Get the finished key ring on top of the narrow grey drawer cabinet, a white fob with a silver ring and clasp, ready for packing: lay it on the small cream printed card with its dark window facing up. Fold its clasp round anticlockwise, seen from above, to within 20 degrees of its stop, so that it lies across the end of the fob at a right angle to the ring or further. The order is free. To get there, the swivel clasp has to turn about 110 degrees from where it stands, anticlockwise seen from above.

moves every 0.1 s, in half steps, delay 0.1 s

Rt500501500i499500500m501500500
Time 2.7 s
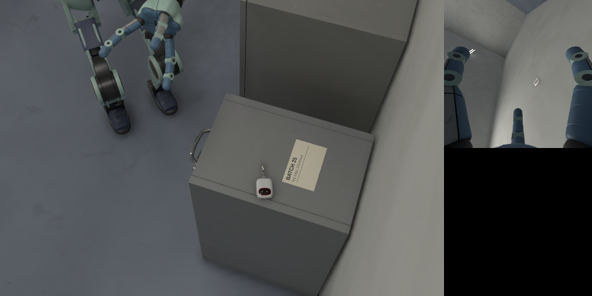C561 R455720419470507405595498469142t500418647i571541647m429541647e444638506

R508502498504500504500t500512500i490494500m510494500
R518506497510498510500
R528512493515496519500t500511499i491495499m509495499
R536518492519496525500t500507499i491495499m509495499
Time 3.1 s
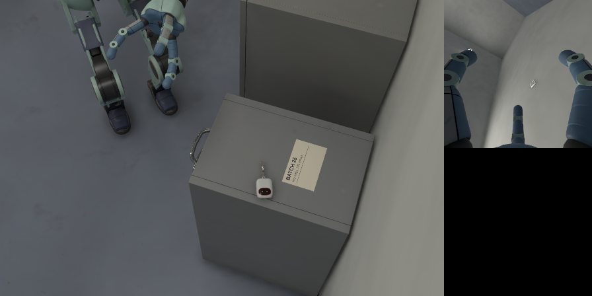C561 R459721418470511405595508471124t500430647i561535647m439535647e445639506

R540522490523496527500t500506500i490495500m510495500
R542526490523494527500t500505500i490494500m510494500
R540526490523492525500t500506500i489494500m511494500
R540528490523492525500t500507500i490494500m510494500
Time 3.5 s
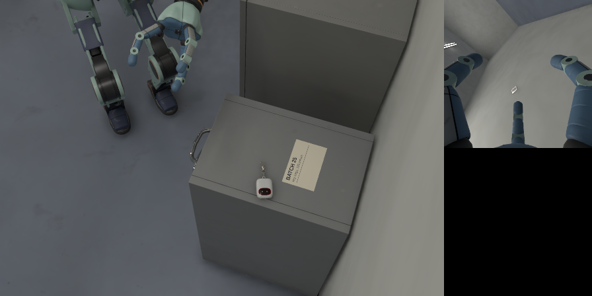C561 R467726416471519406593528477105t500436647i551530647m449530647e448641505

R540530490525490527500t500508500i490494500m510494500
R542532490525488527500t500508500i490494500m510494500
R540534490523488525500t500508500i490494500m510494500
R540536490523486525500t500509500i496497500m504497500
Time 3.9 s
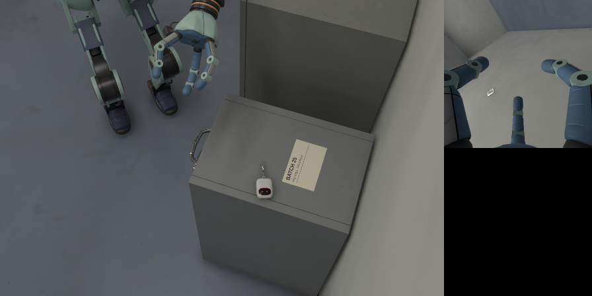C561 R477734414472532409585551492077t500447646i538522647m462522647e453645503

R540536490523486525500t500509500i496498500m504498500
R540536490523484525500t500511500
R540536490521484523500t500508499i487492497m513492497
R540538490521482523500t500504500i499499500m501499500
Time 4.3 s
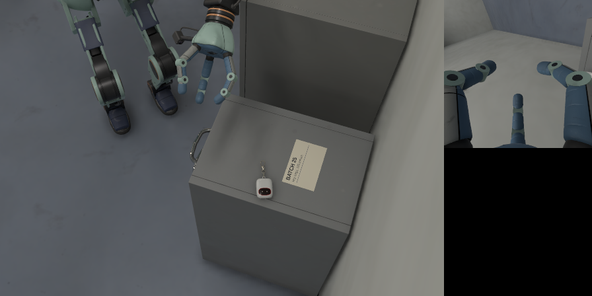C561 R485742412475541412576565509065t500458647i534520647m466520647e456649502

R540540490521480523500t500510498i489493497m511493497
R542540490521480521500t500501500i505503501m495503501
R542542490521478521500t500500501
R540542490519476521500t500496501
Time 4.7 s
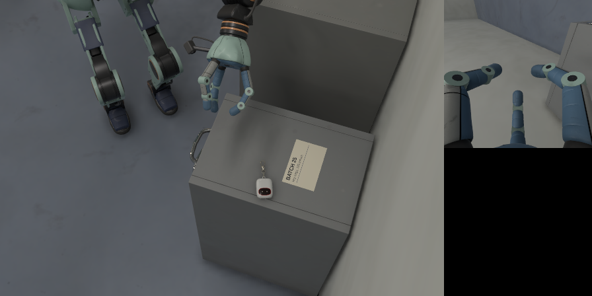C561 R494751409479551416561573530051t500464646i528516645m472516645e459654500

R540542490517476521500
R540544490517476521500
R543546488517474519500
R543546488517472519500
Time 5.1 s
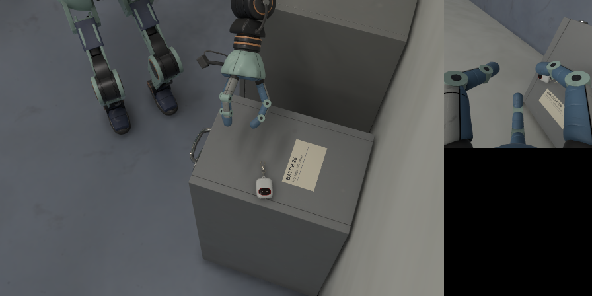C561 R503761407485559421542576549061t500461646i533519646m467519646e463662497

R540546490515472517500
R540548490513472517500
R543550488511470516500
R543552488511468516500
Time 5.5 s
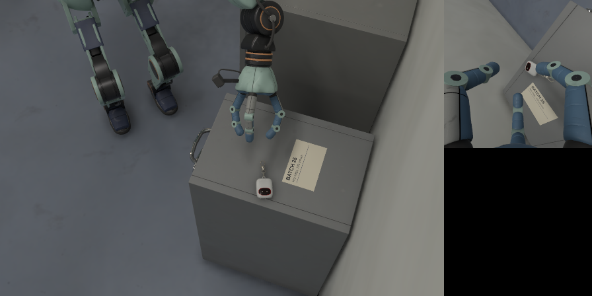C561 R512771405493566426520574564061t500461646i533519646m467519646e466670494

R536544492509472512500
R528532493506478508500
R516520495504486506500
R506508498
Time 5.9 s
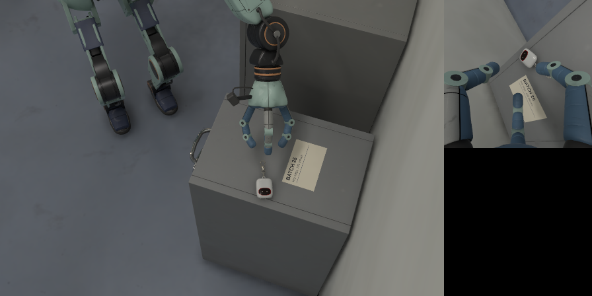C561 R520780403500571429500571571061t500461646i533519646m467519646e469680491

hold
hold
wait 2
R500502496
R497516480
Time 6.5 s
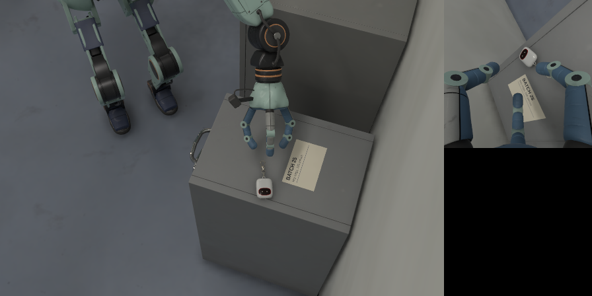C561 R520780403501571429499571571061t500461646i533519646m467519646e469680491

R494532460
R492548444
R493554438
R494550446
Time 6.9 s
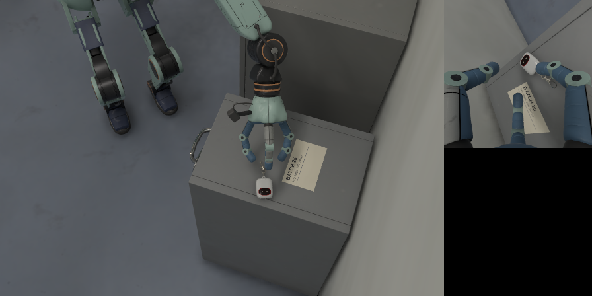C561 R519787395500571430499570571061t500461646i533519646m467519646e469689487

R496546458
R501536472498498498500
R501532482
R500524492
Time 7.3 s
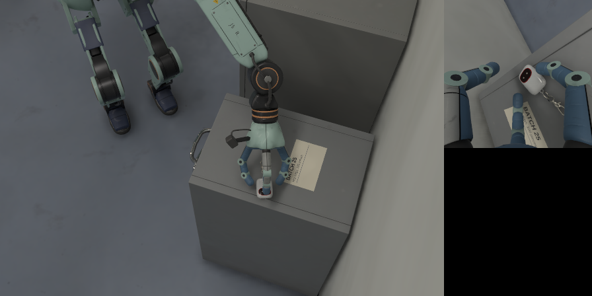C561 R518796386501571430499570571061t500461646i533519646m467519646e468705484

R500518498
hold
R500504500
R500502500
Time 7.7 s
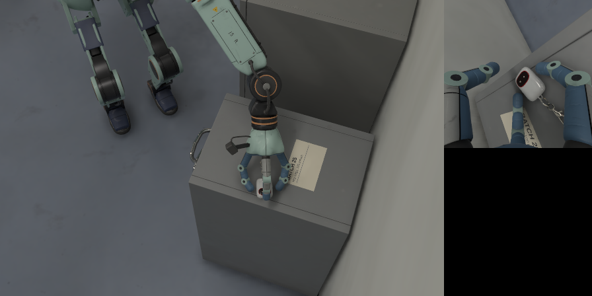C561 R518800385501571429499571571061t500461646i533519646m467519646e467710484

hold
Ri501502500
R500502500m499501500
R500506500i501502501
R500508500i501503501m499502501
hold
Ri502504501
Rm498503501
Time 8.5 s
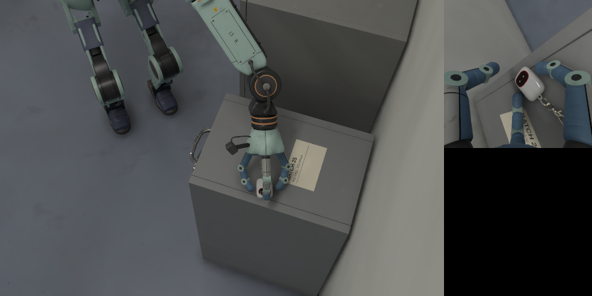C561 R518800385501571429499571571060t500461646i533517646m467518646e468710484

Ri502505501
Rm498504501
Ri502506501
Rt500506500i495501501m504500501
R500508500t500512500i490496500m510495500
R500508502t500512500i489496500m511495500
R500508504t500512500i489495500m511495500
R500504504t500501499i498500499m503500499
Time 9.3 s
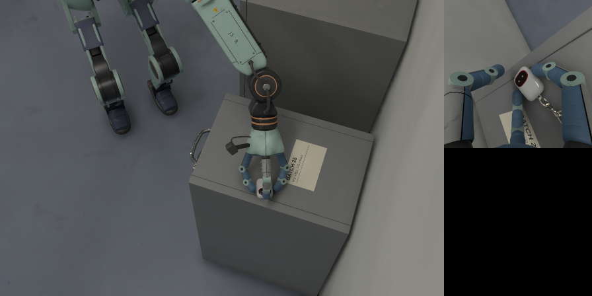C561 R518801385501571429499571571043t500471646i527514646m474514647e468710484

Rt500501499i494499498m506498498
Rm506499497
Rt500501499
R500498500
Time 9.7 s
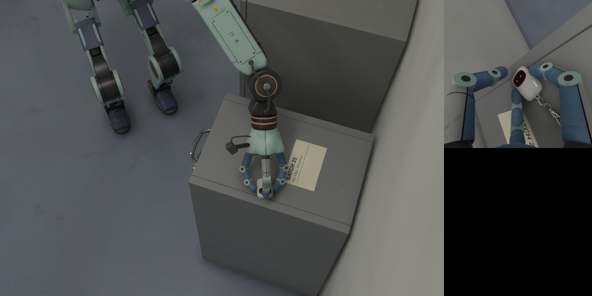C561 R518802386501571429499571571038t500474646i526512646m475512646e468710484

R500488500
R500476500
R502464502
R506456508
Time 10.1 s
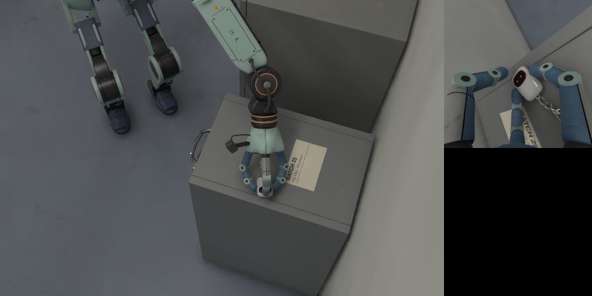C561 R518799386501571429500571571038t500475645i526512646m475512646e468707484

R515448521500500496500
R526448537500500490500
R538468550503500486500
R548490554503500486500
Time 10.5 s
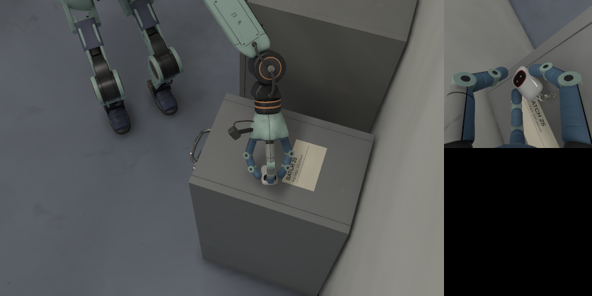C561 R521789390504570429502571570038t500475645i526512646m475512646e468695486

R544506544501502488500
R537514532500500490500
R521510515
hold
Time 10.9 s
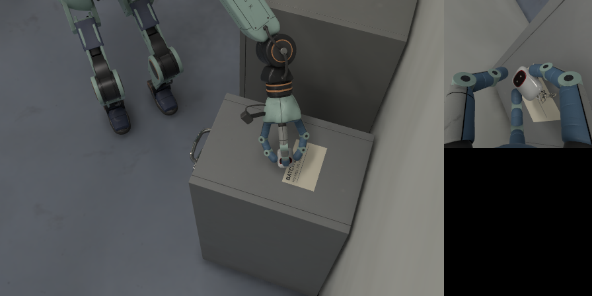C561 R531789400510570430509570571038t500475645i526512646m475512646e472692490

hold
hold
hold
hold
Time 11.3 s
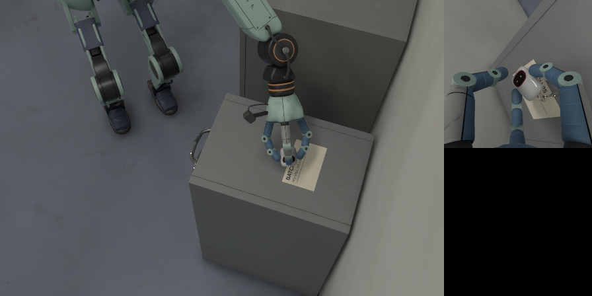C561 R532789400511570430509570571038t500475645i526512646m475512646e472693490

hold
hold
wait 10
R530512507498502500500
R556524512492502500500
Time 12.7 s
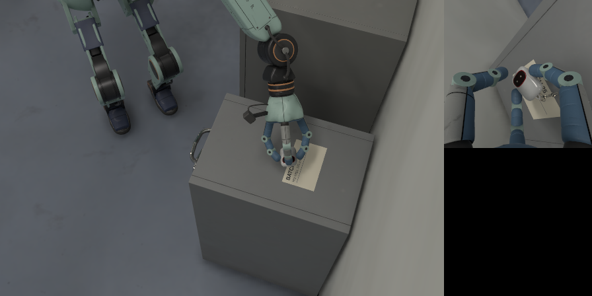C561 R532789400511570430509570571038t500475645i526512646m475512646e472693490

R555532514482502501500
R542532512474504499500
R526532507470504499500
R516534505470504499500
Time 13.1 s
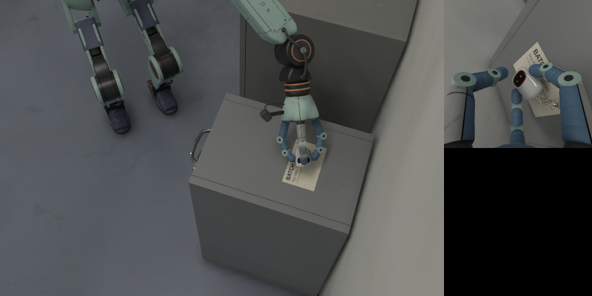C561 R543796403509560420511579560038t500475645i526512646m475512646e479712496

R510526498478502499500
R504520494486502499500
R500512494494500502500
R500508494502500506500
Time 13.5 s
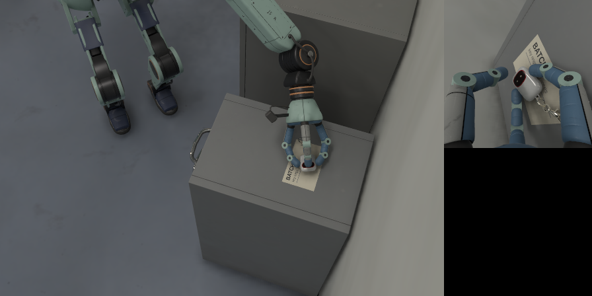C561 R545800402507548413512586549038t500475645i526512646m475512646e480722499

R500506494507500512500
R502506496511498516500
R502504498507498512500
hold
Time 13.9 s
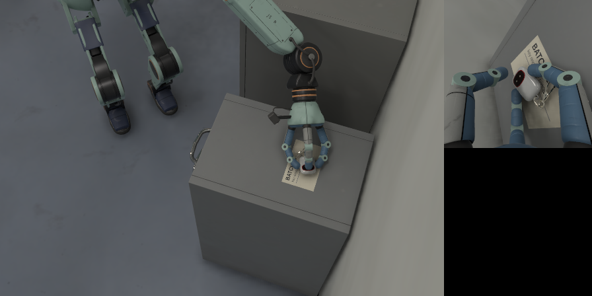C561 R545801401504553415504585553037t500475645i525510646m475511646e479729500

hold
hold
hold
hold
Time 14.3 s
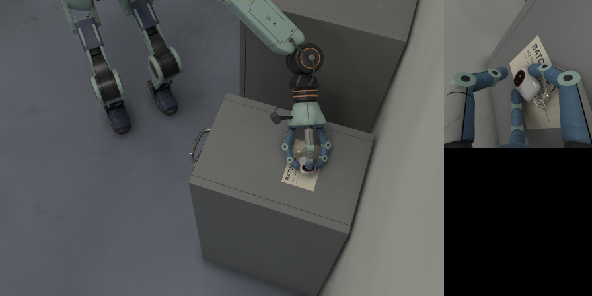C561 R545801401503554416502584554037t500475645i525511646m475512646e479731500

hold
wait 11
Rt500498501i497502499m504501499
Rt500493501i502505500m498504500
Rt500489502i506507501m494506501
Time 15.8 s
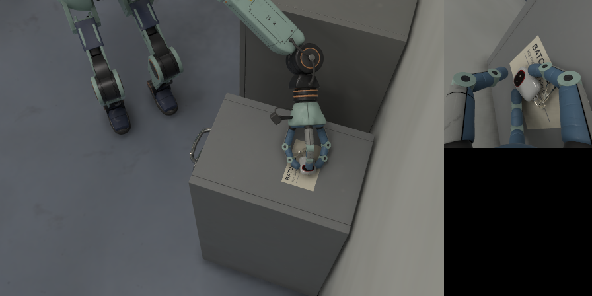C561 R545801401503554416503584554038t500475645i525511646m475512646e479731500

Rt500490501i506508501m493506500
Ri507508501m493506500
R500504500502500500500i507509501
Ri507509502m495505501
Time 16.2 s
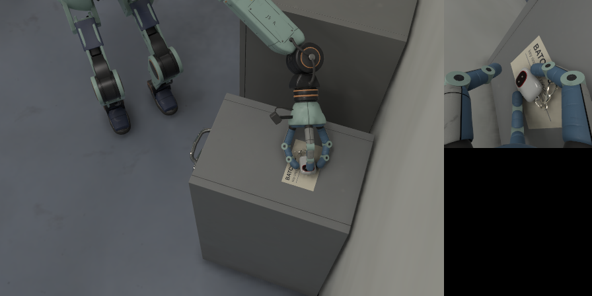C561 R545801401503553415503584553052t500464647i529513645m470516646e479731500

Ri506509502
R498504500i506510502m497504501
R498500500i506510502m498504501
R500488502502500500500i506511502m499504501
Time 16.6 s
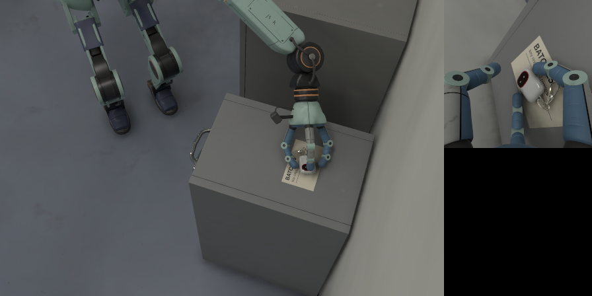C561 R545800401503554416502584554058t500463647i531516646m466519646e479729500

R500474506504500500500m501501500
R499454518508500500500i503507500m502498500
R499438534512500503500i498497499
R498432554516500503500i496494499
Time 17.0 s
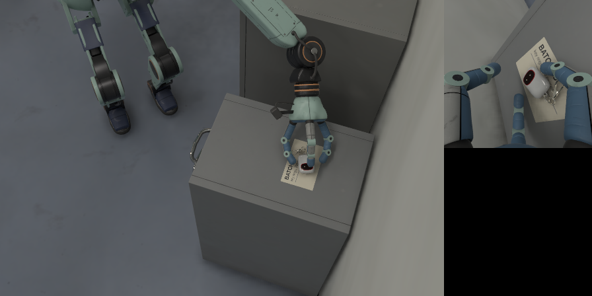C561 R545795403503556417502583556065t500463647i537526648m466521647e481718498

R497438566518500503500i496493499
R497448564516500503500
R498462554514500503500
R499480532
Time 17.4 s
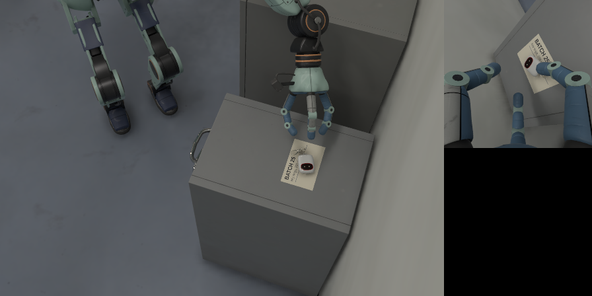C561 R544781417502566425501575566059t500463647i533519647m467519647e481690501

hold
R500500502
hold
hold
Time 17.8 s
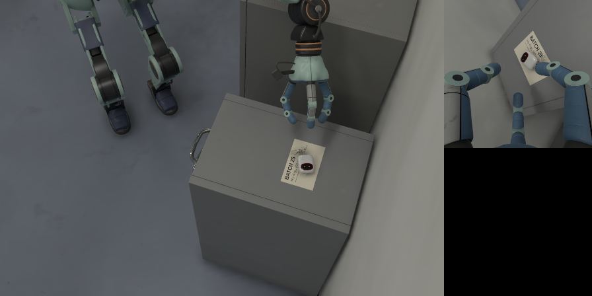C561 R544780420502568426500574568059t500463647i532519646m467519647e481688502

hold
hold
hold
hold
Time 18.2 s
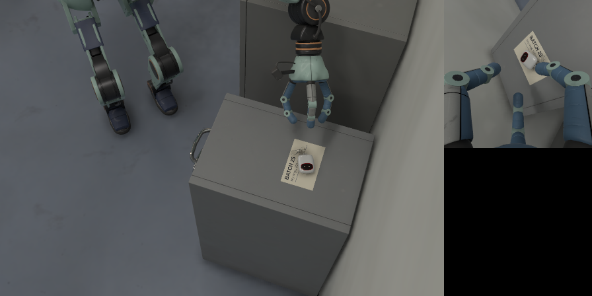C561 R544779420502568426500574568059t500463647i532519646m467519647e481688502

hold
hold
hold
hold
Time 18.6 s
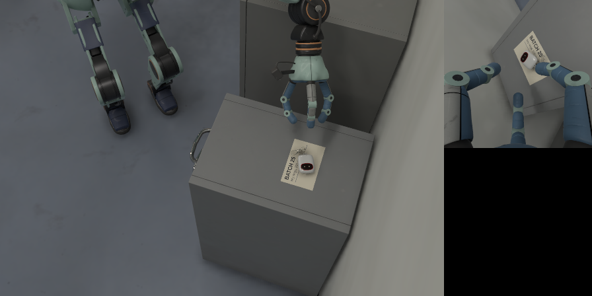C561 R544779420502568426500574568059t500463647i532519646m467519647e481688502

done
